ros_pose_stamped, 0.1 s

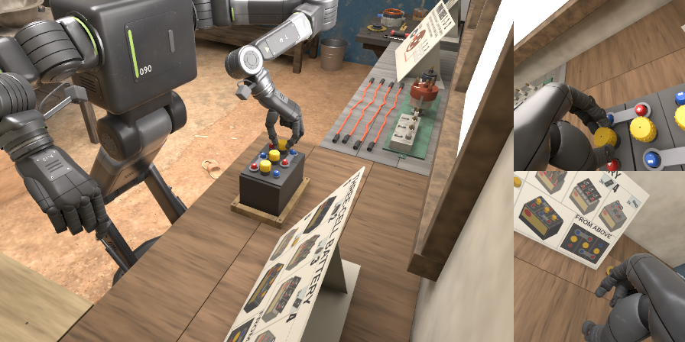R 324 -394 237, 0 0 -100, 100 0 0, 20, tips 15 22 124, 15 72 126, 6 44 74, -10 41 66, -21 39 59. L 370 116 151, 0 0 -100, -90 -44 0, 18, tips 15 -30 124, 24 -62 125, 6 -63 125, -9 -40 59, -21 -40 54. Base. Camera 780 -587 671, -46 65 -61, 81 58 2
right_pose: {position: {x: 0.3236, y: -0.3944, z: 0.2373}, orientation: {x: -0.709, y: -0.706, z: -0.002, w: 0.001}}
right_gripper: {position: 0.0203}
right_thumb: {thumb_x: 0.0149, thumb_y: 0.0223, thumb_z: 0.1241}
right_index: {index_x: 0.0152, index_y: 0.0716, index_z: 0.1256}
right_middle: {middle_x: 0.0061, middle_y: 0.0437, middle_z: 0.0740}
right_ring: {ring_x: -0.0098, ring_y: 0.0405, ring_z: 0.0660}
right_little: {little_x: -0.0215, little_y: 0.0391, little_z: 0.0593}
left_pose: {position: {x: 0.3700, y: 0.1156, z: 0.1506}, orientation: {x: 0.848, y: -0.530, z: 0.000, w: 0.001}}
left_gripper: {position: 0.0178}
left_thumb: {thumb_x: 0.0149, thumb_y: -0.0297, thumb_z: 0.1241}
left_index: {index_x: 0.0243, index_y: -0.0618, index_z: 0.1253}
left_middle: {middle_x: 0.0060, middle_y: -0.0630, middle_z: 0.1250}
left_ring: {ring_x: -0.0094, ring_y: -0.0402, ring_z: 0.0590}
left_little: {little_x: -0.0211, little_y: -0.0398, little_z: 0.0536}
base: {forward: 0.0000, left: 0.0000, turn_left: 0.000}

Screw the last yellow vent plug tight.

right_pose: {position: {x: 0.3237, y: -0.3941, z: 0.2374}, orientation: {x: -0.709, y: -0.706, z: -0.002, w: 0.001}}
right_gripper: {position: 0.0201}
right_thumb: {thumb_x: 0.0150, thumb_y: 0.0223, thumb_z: 0.1241}
right_index: {index_x: 0.0152, index_y: 0.0708, index_z: 0.1255}
right_middle: {middle_x: 0.0063, middle_y: 0.0435, middle_z: 0.0741}
right_ring: {ring_x: -0.0099, ring_y: 0.0405, ring_z: 0.0661}
right_little: {little_x: -0.0213, little_y: 0.0390, little_z: 0.0588}
left_pose: {position: {x: 0.3696, y: 0.1166, z: 0.1492}, orientation: {x: 0.740, y: -0.672, z: -0.001, w: 0.000}}
left_gripper: {position: 0.0033}
left_thumb: {thumb_x: 0.0179, thumb_y: -0.0557, thumb_z: 0.1141}
left_index: {index_x: 0.0213, index_y: -0.0488, index_z: 0.1203}
left_middle: {middle_x: 0.0060, middle_y: -0.0510, middle_z: 0.1200}
left_ring: {ring_x: -0.0104, ring_y: -0.0412, ring_z: 0.0570}
left_little: {little_x: -0.0210, little_y: -0.0408, little_z: 0.0522}
base: {forward: 0.0002, left: 0.0000, turn_left: 0.000}
